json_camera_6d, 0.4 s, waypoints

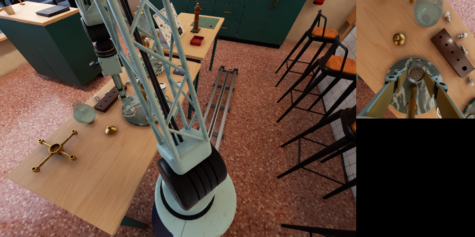R -315 -141 837, 0 63 78, -37 -72 58, 58. Base. Camera 727, 0 -62 -78
{"arm": {"position": [-0.315, -0.141, 0.837], "rotation": [-0.927, 0.292, -0.235, -0.375, -0.722, 0.582], "gripper": 0.058}, "base": [0.000, 0.000, 0.000]}

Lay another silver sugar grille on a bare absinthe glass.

{"arm": {"position": [-0.315, -0.140, 0.838], "rotation": [-0.927, 0.292, -0.235, -0.375, -0.722, 0.582], "gripper": 0.072}, "base": [0.000, 0.000, 0.000]}
